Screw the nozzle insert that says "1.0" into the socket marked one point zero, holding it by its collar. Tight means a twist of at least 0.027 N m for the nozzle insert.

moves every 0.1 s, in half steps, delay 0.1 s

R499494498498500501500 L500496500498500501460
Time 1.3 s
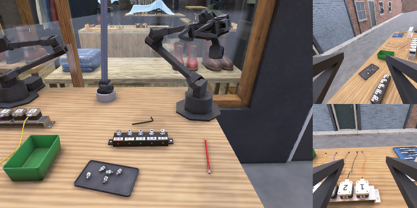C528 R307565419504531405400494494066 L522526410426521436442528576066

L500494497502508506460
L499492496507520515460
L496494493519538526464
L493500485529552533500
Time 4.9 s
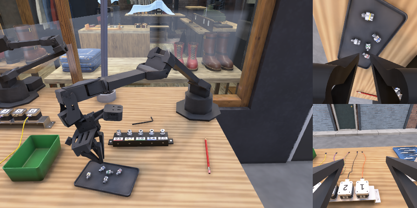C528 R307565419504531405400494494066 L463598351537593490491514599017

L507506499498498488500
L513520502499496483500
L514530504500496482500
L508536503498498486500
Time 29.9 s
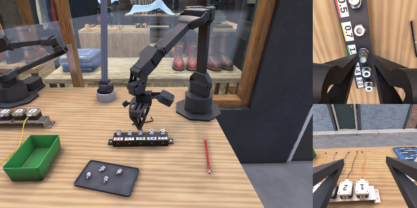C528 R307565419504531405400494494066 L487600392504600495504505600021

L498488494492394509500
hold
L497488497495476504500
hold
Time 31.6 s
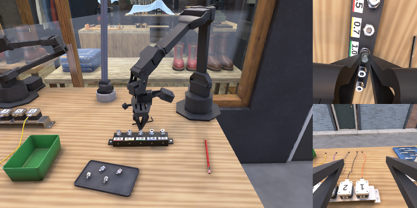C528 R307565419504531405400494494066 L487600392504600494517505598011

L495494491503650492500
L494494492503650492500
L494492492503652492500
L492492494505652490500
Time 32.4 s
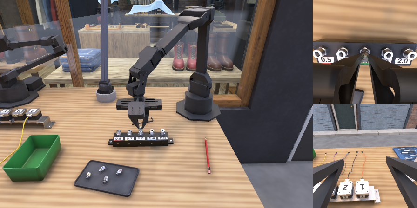C528 R307565419504531405400494494066 L486600391505600495595494470011

L492490497502654493500
L493488498502654493500
L493486498502654493500
L494484500502654493500
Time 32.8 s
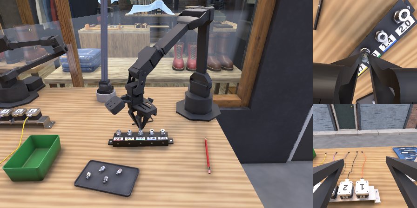C528 R307565419504531405400494494066 L486600391505600495540493409011

L494484500502654493500
L494484500503654495500
L496484501502654496500
L497484500502654496500
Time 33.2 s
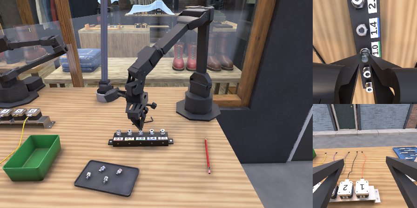C528 R307565419504531405400494494066 L486600392505600494467497406011

L499484498502654496500
L500484500502652496500
L502484499502652496500
L502484499502652496500
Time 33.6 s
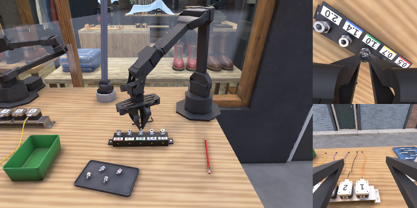C528 R307565419504531405400494494066 L486600392505600494404503474011

L502484496502650496500
L502484496502642496500
L502484496499602498500
L500484497498558501500
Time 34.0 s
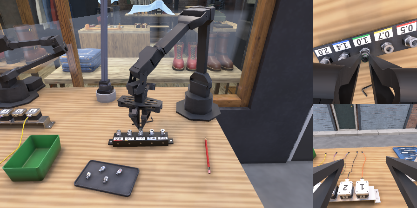C528 R307565419504531405400494494066 L486600392505600494411507546011

hold
hold
L500484497495502504510
hold
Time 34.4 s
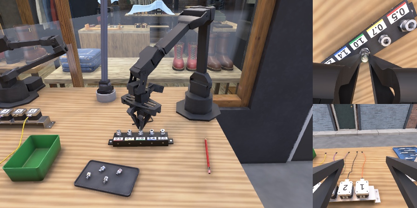C528 R307565419504531405400494494066 L487600392504600494426507566012

hold
hold
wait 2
L497484497494454508500
L496486495492406509500
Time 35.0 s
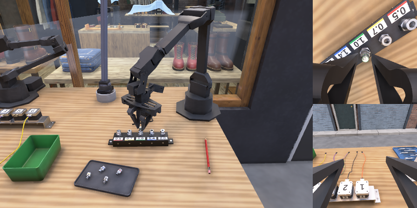C528 R307565419504531405400494494066 L487601392505600494425507566021

L496486495491366511500
L496486495489354512500
L496486495489350512500
L495486497490348513500
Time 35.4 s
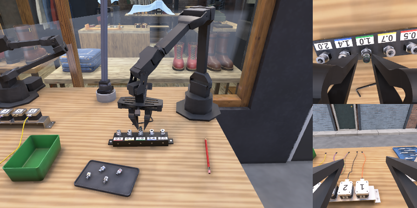C528 R307565419504531405400494494066 L487601392505600494400505502021

L495486497490348513500
L495486497490348513500
L495486497492348512500
L495486497492350512500
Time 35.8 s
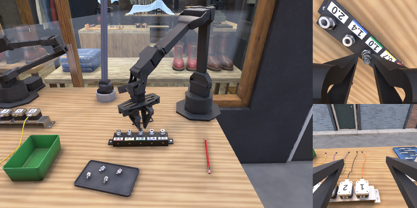C528 R307565419504531405400494494066 L487601392505600493433499426021

L493486495492348512500
L493486495490348513500
L492488494490348513500
L492488494490348513500
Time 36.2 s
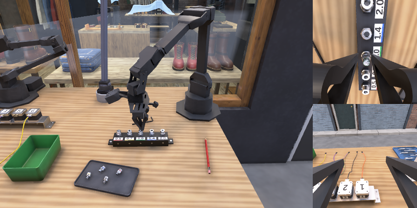C528 R307565419504531405400494494066 L487600392506600494511493401021

L493488495490346513500
L493488495492346515500
L493488495492348515500
L495488494492348515500
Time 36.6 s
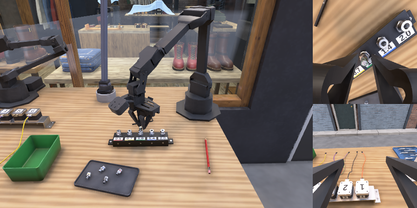C528 R307565419504531405400494494066 L487600392505600494582493444021

L495488494490348513500
L495488494490348513500
L495488494490348513500
L495488494490348513500
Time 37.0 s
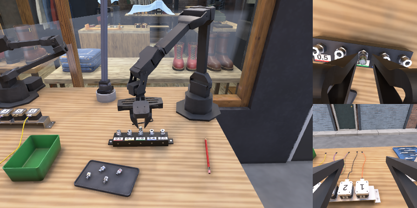C528 R307565419504531405400494494066 L487600392505600495597497525021

L495488494490348513500
L495488494490346513500
L495488494490346513500
L495488494490348513500
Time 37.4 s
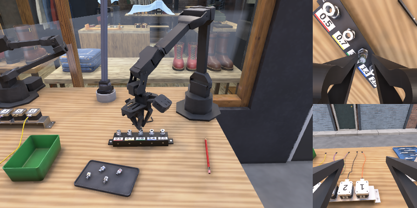C528 R307565419504531405400494494066 L487600392505600495545503589021

L495488494490348513500
L496488495490354513500
L496488495492394512500
L496488495494440508500
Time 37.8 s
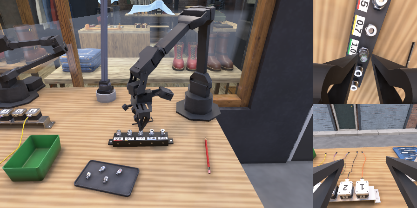C528 R307565419504531405400494494066 L487600392504600494464507593021

hold
hold
L497488497497498503479
hold
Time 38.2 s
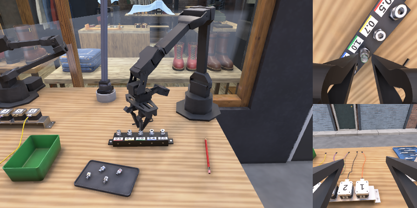C528 R307565419504531405400494494066 L487600392504600494449507586021

hold
hold
hold
hold
L499492498500548500500
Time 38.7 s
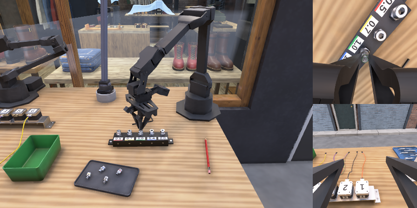C528 R307565419504531405400494494066 L487600392504600494449507586011

L500494497503596497500
L499494496505634493500
L499492493505646493500
L498492491505650493500
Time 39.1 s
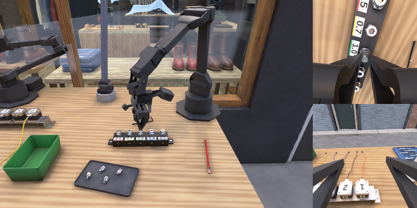C528 R307565419504531405400494494066 L487601392504600494496506600011

L495492491505650493500
L495492491505652493500
L495492491503652492500
L494492492503652492500
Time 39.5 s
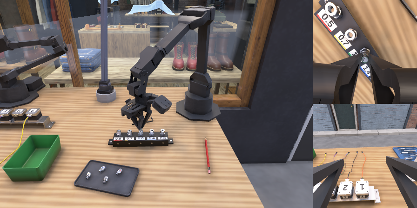C528 R307565419504531405400494494066 L487601391503600495580501561011

L492492494503652492500
L492492494503652492500
L492492494503654492500
L490492495503654492500
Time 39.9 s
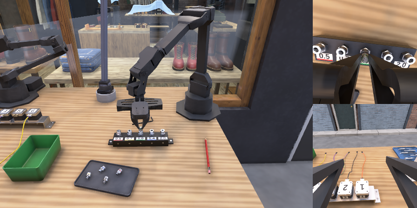C528 R307565419504531405400494494066 L486601391504600495598495480011

L490490495503654492500
L492488497503654492500
L493486498502654493500
L493486498502654493500
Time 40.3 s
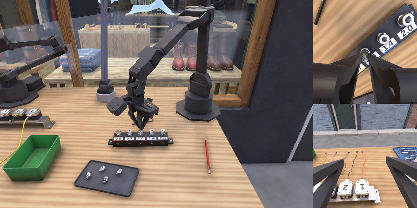C528 R307565419504531405400494494066 L486601391504600495549493413011

L492484499502654493500
L493484501502652493500
L493484501502654493500
L496484501500654494500
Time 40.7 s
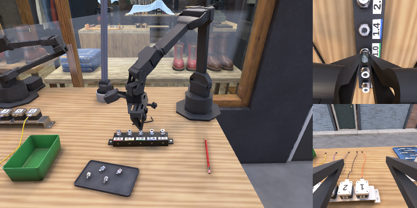C528 R307565419504531405400494494066 L486601392505600495466496406011

L496484501500654494500
L497484500500652494500
L497484500500652494500
L499484498502652496500
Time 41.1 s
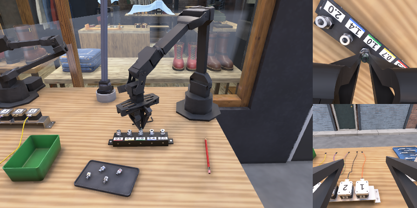C528 R307565419504531405400494494066 L486601392505600494411502454011

L499484498502652496500
L500484497502650496500
L500484497502642496500
L500484497499602498500
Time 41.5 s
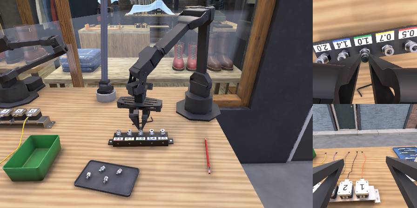C528 R307565419504531405400494494066 L486601392505600494411507546011

L499484498498558501500
hold
hold
L499484498497502505510
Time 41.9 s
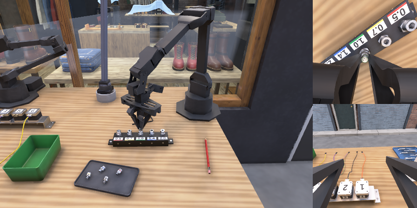C528 R307565419504531405400494494066 L486601392504600494425507566011

hold
hold
hold
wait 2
L496484495494454505500
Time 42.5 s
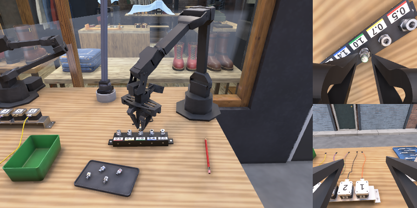C528 R307565419504531405400494494066 L487601392504600494426507567021

L496484495492406509500
L493484495491366511500
L495484497489352512500
L495484497490350513500
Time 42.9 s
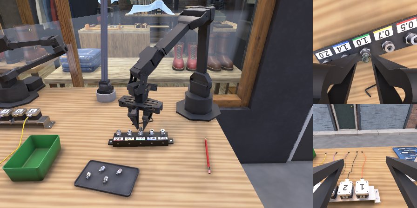C528 R307565419504531405400494494066 L487601392505600494403506523021

L495486497490350513500
L495486497490348513500
L496486495490348513500
L496486495490348513500
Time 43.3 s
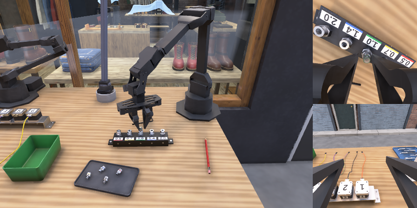C528 R307565419504531405400494494066 L487601392505600494413501451021

L496486495492348512500
L496486495492348512500
L495486494492348512500
L494486492490348513500
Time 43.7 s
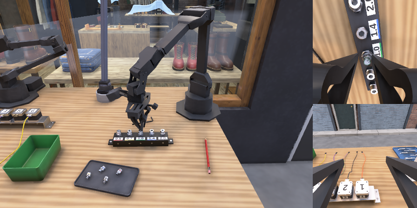C528 R307565419504531405400494494066 L487601392505600494489495401021

L494486492490346513500
L494486492492346515500
L494486492492346515500
L494486492492346515500
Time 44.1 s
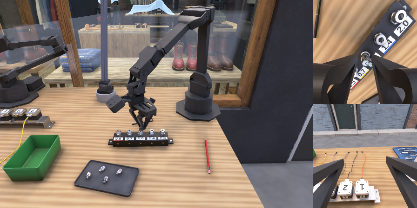C528 R307565419504531405400494494066 L487601392505600494568492427021

L494486492490346513500
L494486492490346513500
L494486492490348513500
L495486494490348513500
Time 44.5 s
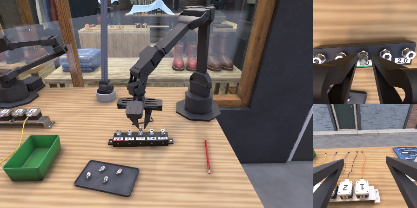C528 R307565419504531405400494494066 L487601392505600495600495504021

L495486494490346513500
L495486494490346513500
L495486494490346513500
L495486494490348513500
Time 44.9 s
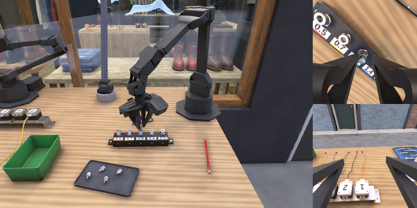C528 R307565419504531405400494494066 L487601392505600495563501578021

L494486492490348513500
L494486492489348515500
L494486492490356513500
L494486492492394512500
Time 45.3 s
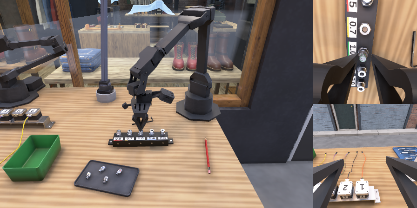C528 R307565419504531405400494494066 L487601392505600495483506598021

L495486494494440508500
hold
hold
L495486494495498504479
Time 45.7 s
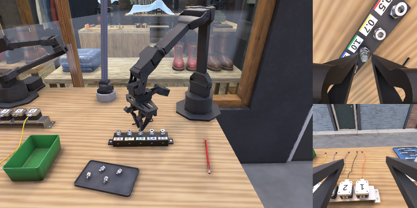C528 R307565419504531405400494494066 L487601392505600495450507586021

hold
hold
hold
hold
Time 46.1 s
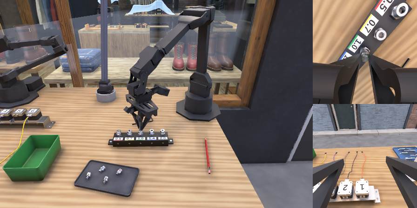C528 R307565419504531405400494494066 L487601392505600494449507586011

hold
L496490495498548501500
L498494494503596497500
L496494493505636496500
L495492491503646495500
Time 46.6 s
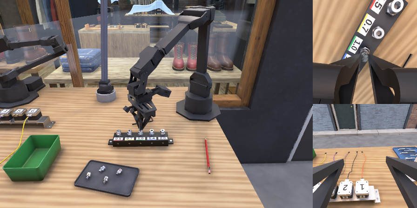C528 R307565419504531405400494494066 L487601392505600494477507597011

L494492490503648495500
L494492490505650493500
L492492491505650493500
L491492492505652493500
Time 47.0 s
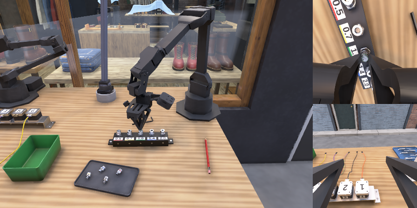C528 R307565419504531405400494494066 L487601391504600494557502582011

L491492492505652493500
L490492495505652493500
L490492495505652493500
L490490495503652492500
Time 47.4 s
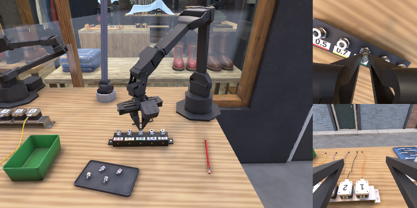C528 R307565419504531405400494494066 L486601391504600495599497512011

L489490496503652492500
L490490498503654492500
L492488499503654492500
L493486501503654492500
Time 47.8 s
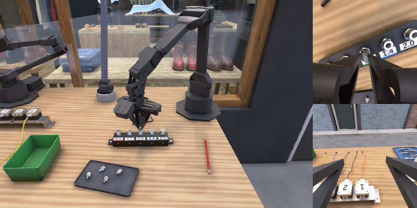C528 R307565419504531405400494494066 L486601391504600494574493433011

L494484500502654493500
L496484501502654493500
L496484501502654493500
L497484500502652493500
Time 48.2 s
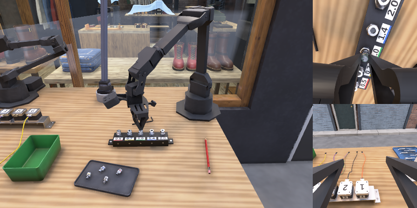C528 R307565419504531405400494494066 L485601392504600495497495400011

L497484500500652494500
L499484498500654494500
L500484497500654494500
L500486497500652494500
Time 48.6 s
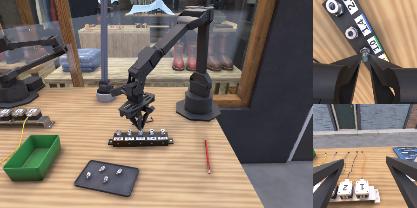C528 R307565419504531405400494494066 L486601392505600495430500428011

L502484496500652494500
L502484496500652494500
L503484495502652496500
L503486495500644497500
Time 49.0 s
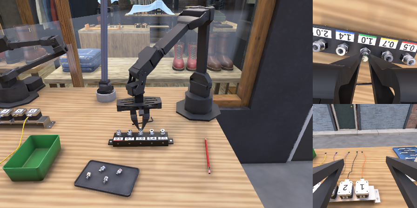C528 R307565419504531405400494494066 L486601392505600494401506515011

L500486494500606500500
hold
hold
L499484496495506504500
